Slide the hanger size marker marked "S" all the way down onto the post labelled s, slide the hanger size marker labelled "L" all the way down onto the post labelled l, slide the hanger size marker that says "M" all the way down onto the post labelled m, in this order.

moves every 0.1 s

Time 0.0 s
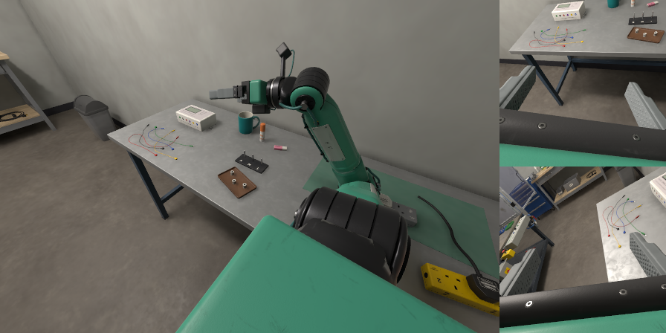C541 R485552377414522545550538578110e587616350 L392562287523537590585538463110e369601167

R501499499 L501499499
R501497499 L501498499
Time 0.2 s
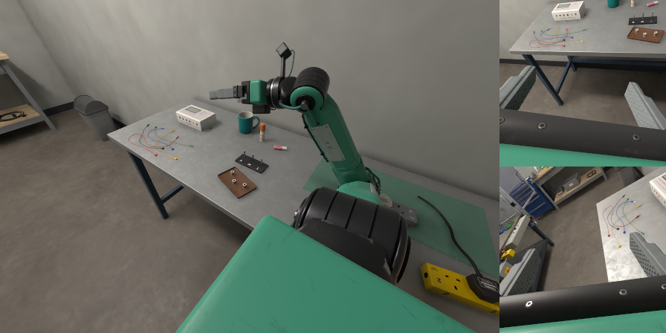C541 R485552377414523545550538578110e587616350 L392561287523537590585537463110e369601167

R500493499e500493501 L500493499e500495500
R500487498e500488500 L500487498e500488500
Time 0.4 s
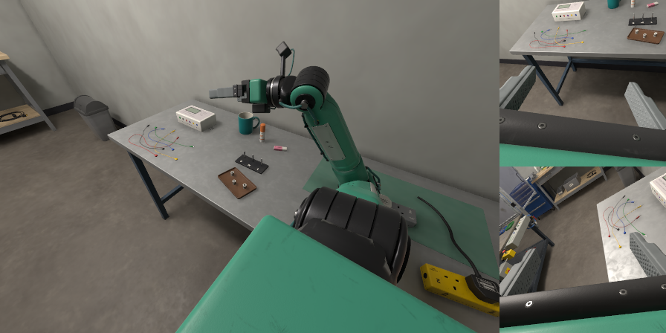C541 R485552377414523545550538578110e587616350 L392561287523537590585537463110e369602167

R501482498e500483499 L501482498e501483500
R501478498e500479501 L501479498e500480501
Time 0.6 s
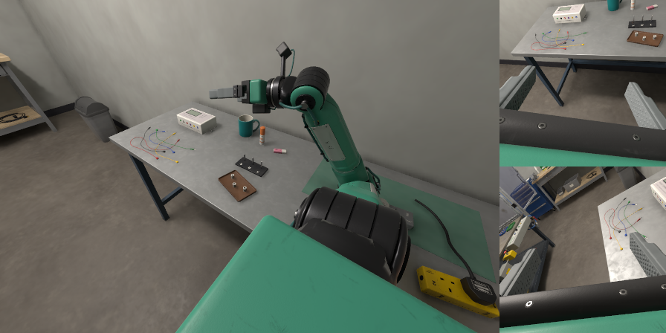C541 R485552377414522545550538578110e586617350 L392561287523538590585537463110e369602167

R501473499e500473504 L500474499e499477502
R500474499e500475503 L500475499e499477502
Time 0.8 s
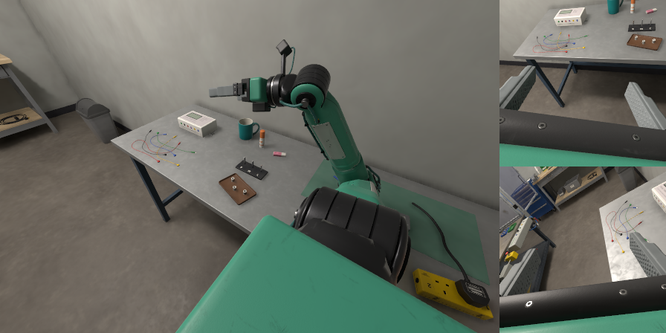C541 R485551377414522545550538578110e586616351 L392560287523538590585537463110e368602168

R500476499e500476501 L501476499e500478501
R501477499e501477501 L501476499e500478501
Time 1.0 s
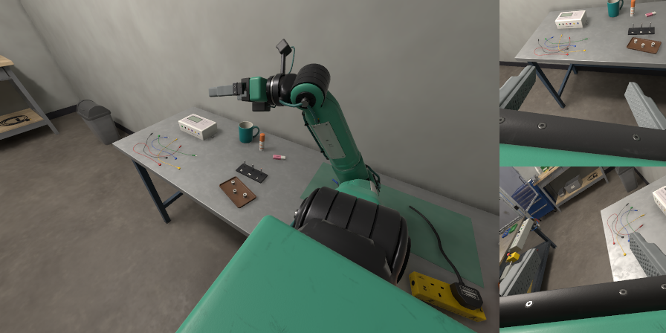C541 R485551377414523545550538578110e586615351 L392560287523538590585537463110e368601168

R501478499e501479500 L501478499e500479500
R501480498e500480499 L500480498e501481500
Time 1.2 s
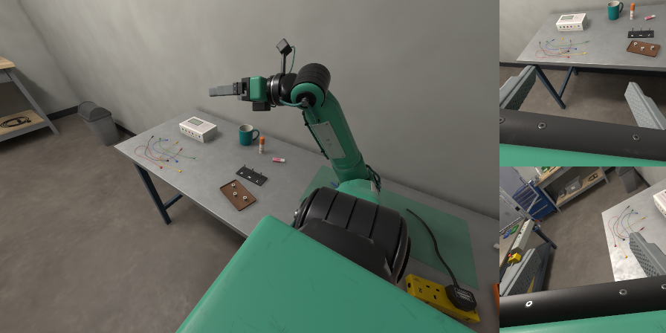C541 R485551377414523545550538578110e586615351 L392560287523538590585537463110e368601168

R500479498e500479500 L500479498e500481500
R500478499e500479501 L501479499e500480501
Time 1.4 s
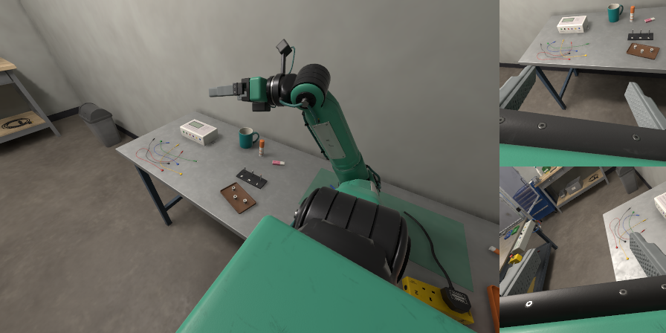C541 R485551377414523545550538578110e587615351 L392560287523538590585537463110e368601168

R501478499e500479501 L501479499e500480500
R501479499e500480500 L500479499e500480500
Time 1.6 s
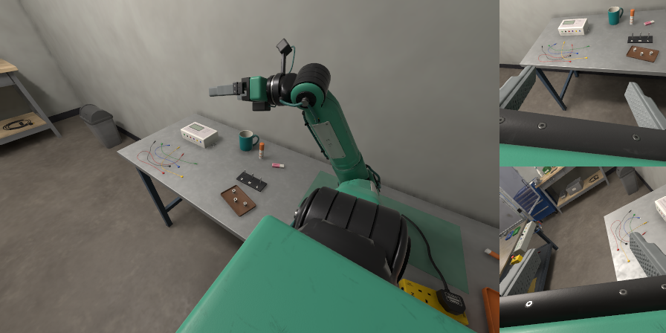C541 R485551377414522545550538578110e586615351 L392560287523537590585537463110e368601168

R501479498e500479500 L500479498e500480500
R501478498e500478500 L501478498e500480501
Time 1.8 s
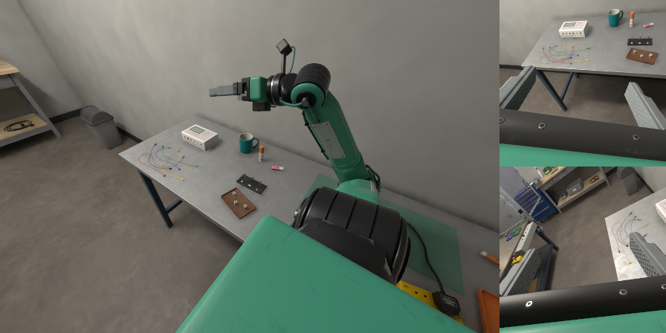C541 R485551377414523545550538578110e586615351 L392560287523538590585537463110e368601168

R500478498e500478500 L501478498e500480501
R500478499e500478500 L501478499e500479501
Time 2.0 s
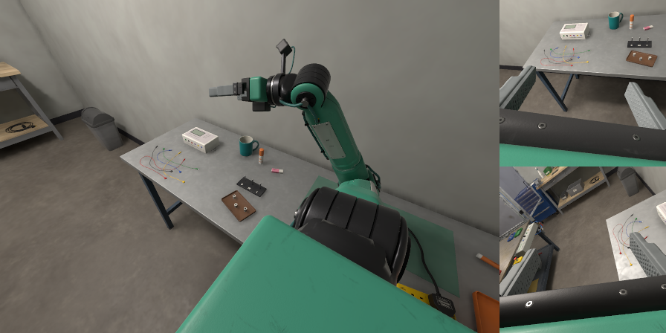C541 R485551377414523545550538578110e586614351 L392560287523538590585537463110e368600168

R501479499e500479499 L500479499e500479500
R501484499e501484496 L500484499e502483498
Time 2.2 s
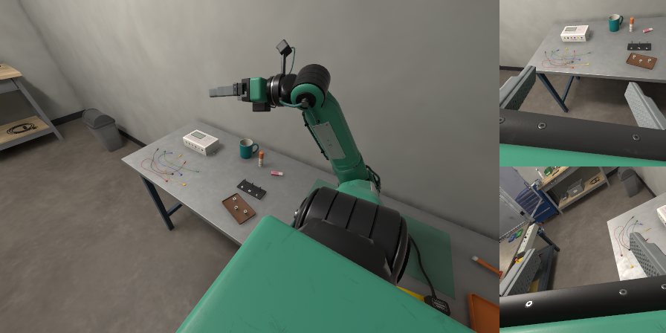C541 R485552377414523545550538578110e587615351 L392560287523537590585537463110e368601168

R501490498e500490496 L501491498e502490498
L501495498e501496499
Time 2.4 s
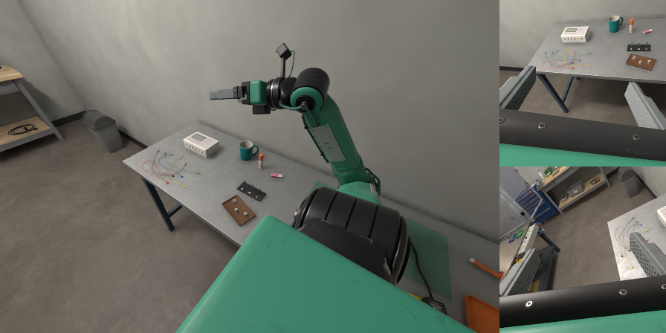C541 R485553377414522545550538578110e587616350 L392562287523537590585537463110e369602167

hold
R500498499
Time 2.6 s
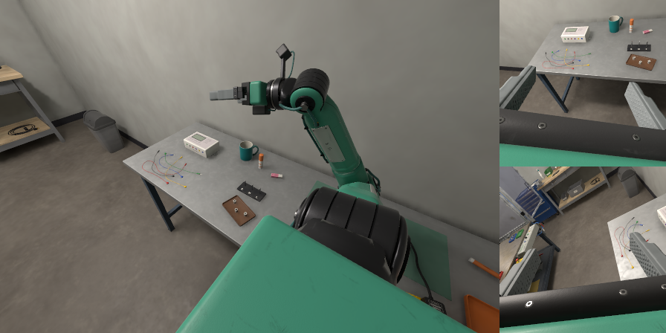C541 R485553377414523545550538578110e587616349 L392562287523537590585537463110e369601167

hold
hold
hold
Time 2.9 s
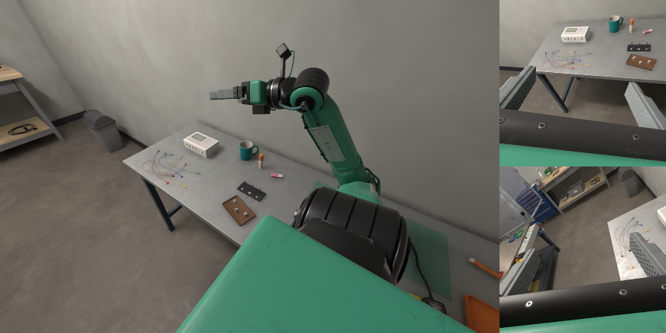C541 R485553377414523545550538578110e587616350 L392562287523538590585537463110e369601167

R500503500
R498513506500500499500
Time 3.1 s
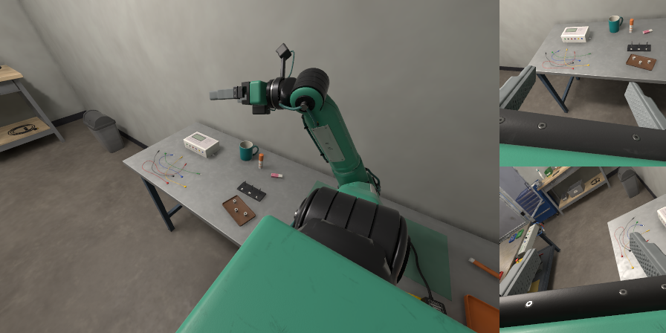C541 R485553377414522545550538578110e586616349 L392562287523537590585537463110e369601167

R496527513499501498500
R494543518498501497500e505520478
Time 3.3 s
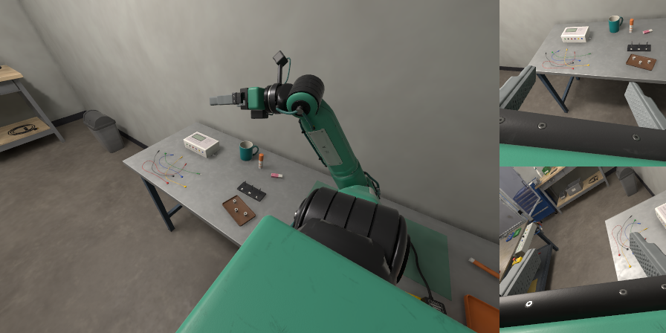C541 R484559380414524545551538577110e587620346 L392562287523537590585537463110e369601167

R494559519498501496500e508525469
R496575518498502494500e508529460
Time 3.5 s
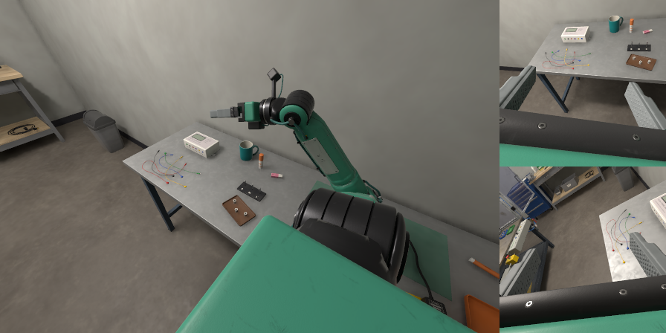C541 R482572385415528545553538576110e588625339 L392562287523538590585537463110e369601167

R499588514499502492500e509530452
R503601507500502489500e511527444
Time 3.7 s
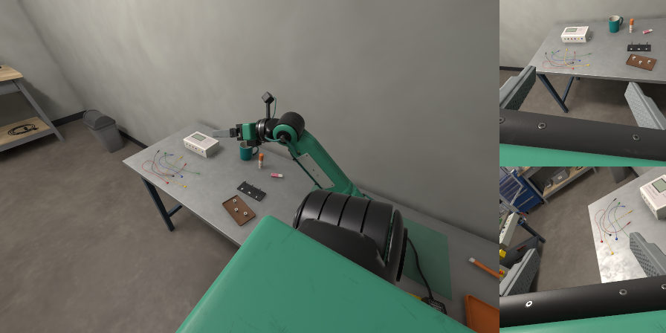C541 R482592389418533546556535575110e590632328 L392561287523538590585537463110e369601167

R510609498501502486500e514521440
R517612488503501484500e515514438
